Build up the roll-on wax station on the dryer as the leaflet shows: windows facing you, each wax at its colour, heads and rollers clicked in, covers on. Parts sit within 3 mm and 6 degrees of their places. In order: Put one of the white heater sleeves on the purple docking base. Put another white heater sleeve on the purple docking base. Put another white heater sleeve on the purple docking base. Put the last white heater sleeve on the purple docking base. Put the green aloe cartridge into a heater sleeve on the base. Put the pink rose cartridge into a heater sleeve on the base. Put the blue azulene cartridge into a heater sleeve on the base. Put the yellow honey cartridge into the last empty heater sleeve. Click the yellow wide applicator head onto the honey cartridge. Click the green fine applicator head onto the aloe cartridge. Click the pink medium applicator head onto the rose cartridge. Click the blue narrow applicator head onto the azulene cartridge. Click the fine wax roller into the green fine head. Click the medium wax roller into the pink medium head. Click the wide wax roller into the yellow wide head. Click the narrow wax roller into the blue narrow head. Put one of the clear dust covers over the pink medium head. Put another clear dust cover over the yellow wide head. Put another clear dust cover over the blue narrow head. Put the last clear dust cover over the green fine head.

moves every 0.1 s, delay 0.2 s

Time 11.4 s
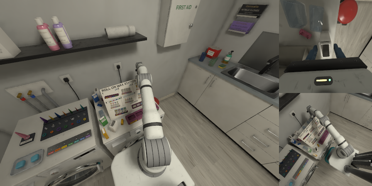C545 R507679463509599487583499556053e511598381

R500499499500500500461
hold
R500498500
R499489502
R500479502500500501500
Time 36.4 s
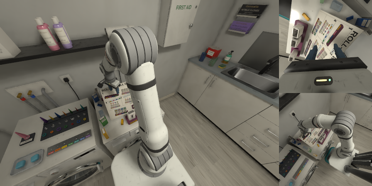C545 R451630389498599515412491546057e499523314

R458493535506483498500
R459501534506484498500
R460511532506485498500
R460520530506486499500
R462527529506487499500
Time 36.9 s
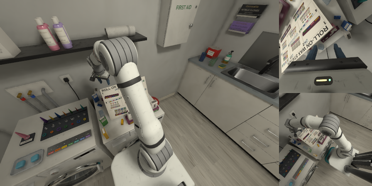C545 R429626407496597524401492515057e487532325

R463532527506488499500
R464535525506488499500
R465536524506488500500
R465537524506489500500
R466537524506490499500
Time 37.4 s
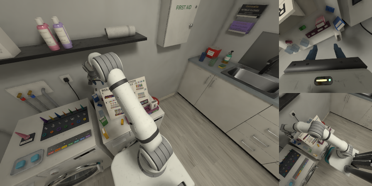C545 R408642422492594532401495490057e472548338

R467537523506490499500
R468536522505490499500
R473531518505492499500
R480524514504494500500
R488514508503496501500
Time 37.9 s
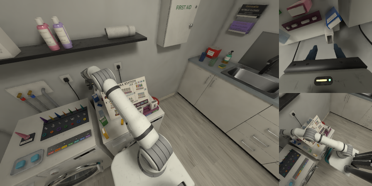C545 R390662434487591539404499471057e459571348

R495505504
hold
R500500499500500500500
hold
R500504500
R499510500500499500500
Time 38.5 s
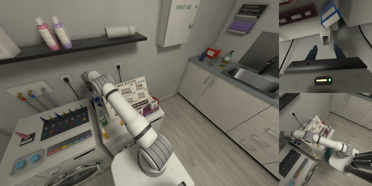C545 R386667437485590541406500466057e455581350

R498518499
R498522500
R499522500
R501518500
R501512500
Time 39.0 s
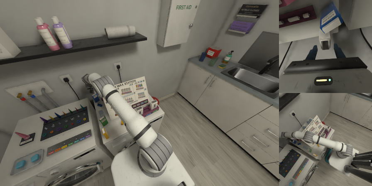C545 R385674437485590541406500466057e454585351

R500506500
R500502500500500500460
R500501499500500500460
R500500499500500500460
R500499500500500500460
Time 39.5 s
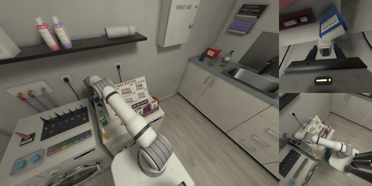C545 R385680437485590541406500466055e453589352

R501499500500500500462
hold
R500493500
R500483500
R504471500499503502500
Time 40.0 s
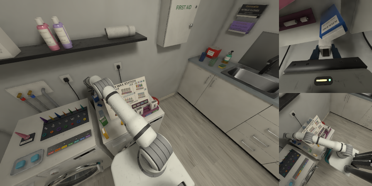C545 R385680437485590541406500466038e453589352

R512461502498510506500
R520455502497516510500
R526453500495521513500
R530455497493524514500
R533458493492526514500
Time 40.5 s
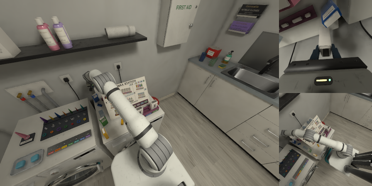C545 R391662437482590540402489483038e461571350

R535461489490528515500
R537462486488529516500
R539463484487531516500
R540464482486532515500
R540466480486532515500
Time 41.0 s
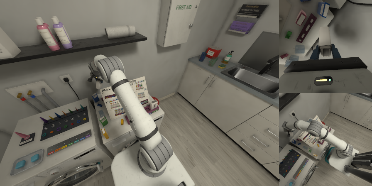C545 R407642433477591536411465531038e474552344

R541467479485532515500
R542469479484533514500
R543470478483534513500
R543471477482534512500
R544473477481534512500
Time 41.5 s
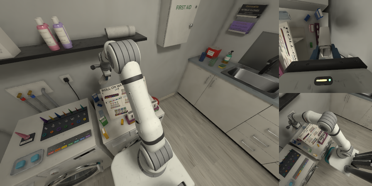C545 R429623423470591527458462583038e491534333

R545477476480535511500
R546482476480535509500
R546489476480535508500
R545497477480534506500
R544508479480534505500
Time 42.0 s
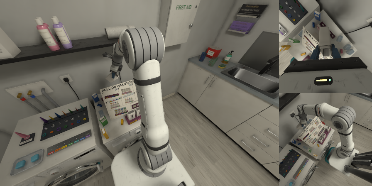C545 R456610409465592515532496595038e508523317

R545518482479535504500
R545526485479536503500
R544531488480536502500
R542536490481535501500
R540538491481535500500
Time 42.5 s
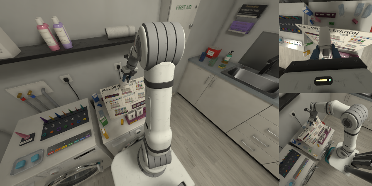C545 R480618399464593504581530550038e516521315

R539540492481535499500
R537541492481534498500
R535542491482533498500
R534543489482533498500
R531542487482533497500
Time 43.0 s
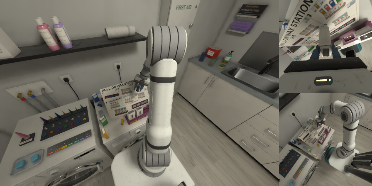C545 R499637395464593495592535485038e521525325

R526539485482530497500
R521535484483526497500
R517531483485523497500
R514526484488519497500
R510520486490515497500
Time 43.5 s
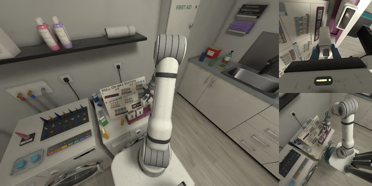C545 R515659388463591484567515428038e529533338

R506512491493509498500
R502505496497504499500
hold
hold
hold
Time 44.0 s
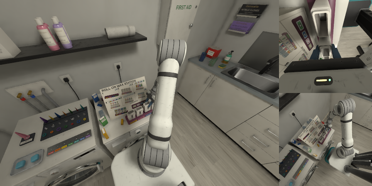C545 R519668382462590479549500413038e532537344

R499501500
R497502500500499501500
R498502500
R499502501
R500504500
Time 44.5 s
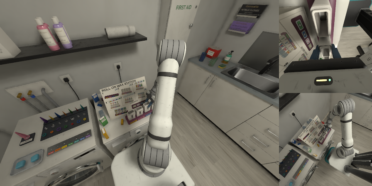C545 R519669382462590479549500413038e532538344

R500506500
R500505500
R500503500
R500505500
R500508500
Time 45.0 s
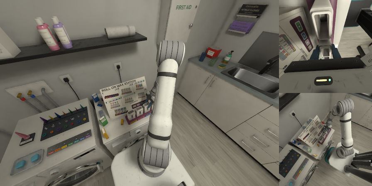C545 R518671382462590478549500413038e532539346

R500507500
hold
R500501500
hold
R500501500501500499512
hold
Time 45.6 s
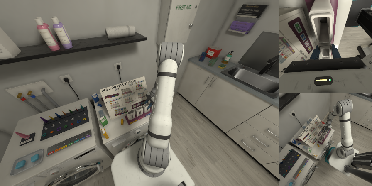C545 R518674382461590478549500413038e533541348

hold
hold
hold
hold
R500498500
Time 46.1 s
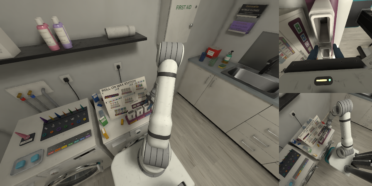C545 R518674382462590479549500413050e533541348

R500488500
R500477499
R498471498
R493471498501500500490
R480476494502498498500
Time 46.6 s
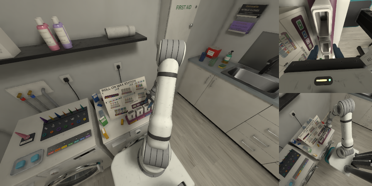C545 R518667382462590479549500413050e532538344

R467482489503497497500
R456490486504496496500
R451495484505496495500
R448499483505496495500
R447501483505495495500
